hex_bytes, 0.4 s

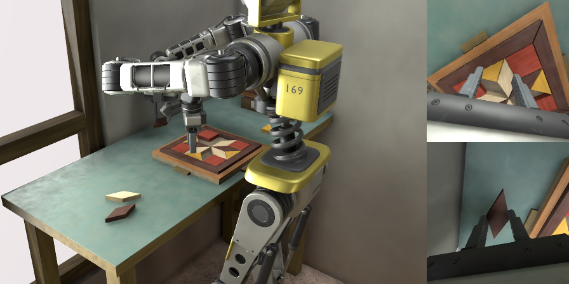R -178 716 1625, 0 100 0, 98 0 -17, 38. L -63 718 1416, 0 100 0, -15 0 99, 54. Base. Camera 782, 0 45 89, 100 -1 0

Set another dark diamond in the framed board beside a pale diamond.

716A977918057FA706BE7AEA4997F87F27FC71C828800800800
